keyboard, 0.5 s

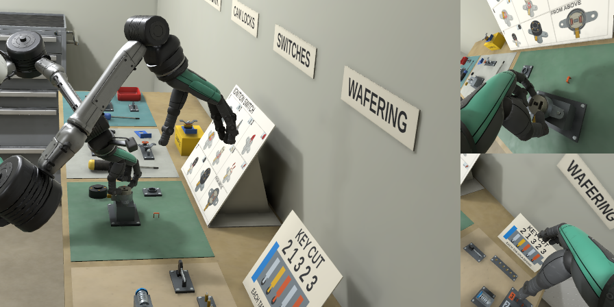R -36 402 1316, 0 100 0, 90 0 44, 96, tips 15 -12 123, 21 106 124, 4 106 125, -13 107 122, -28 104 102. L -216 701 1782, 0 100 2, -52 2 -86, 17, tips 17 -24 107, 17 -68 108, 7 -45 64, -10 -42 57, -22 -42 52. Base. Camera 762, 2 31 95, 100 -7 0

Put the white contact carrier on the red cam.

L> a1 f2 x15
